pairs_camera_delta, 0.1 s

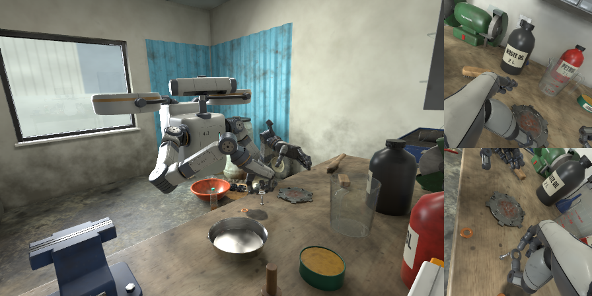R 138 159 777, 9 97 24, 99 -11 7, 9, tips 18 29 107, 18 62 108, 7 44 70, -10 41 62, -22 39 56. L 280 65 901, -17 70 -70, -96 6 28, 96, tips 15 12 123, 21 -106 124, 4 -106 125, -13 -107 122, -28 -104 102. Camera 393, -4 -97 -24

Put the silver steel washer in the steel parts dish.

R: position x=-11 y=+1 z=-21 rotation rx=-0.7 ry=+8.4 rz=-0.3 grip=-3 thumb thumb_x=+0 thumb_y=+2 thumb_z=-1 index index_x=+1 index_y=-4 index_z=-1 middle middle_x=+0 middle_y=+0 middle_z=+0 ring ring_x=+0 ring_y=+0 ring_z=+0 little little_x=+0 little_y=+0 little_z=+0 | L: position x=+0 y=+0 z=+0
